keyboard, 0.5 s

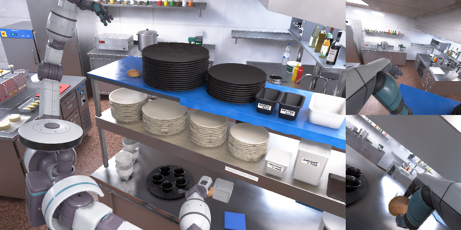R 215 1181 1178, 26 90 36, 42 -44 79, 30, tips 21 23 153, 22 93 154, 8 55 88. L -385 306 1675, 63 78 0, -1 1 -100, 119, tips 21 14 152, 30 -130 154, 6 -130 154. Camera 1327, 1 49 87, 100 -1 0

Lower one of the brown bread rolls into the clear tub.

R> d67 f11 w52 i6 e19 j6 x1
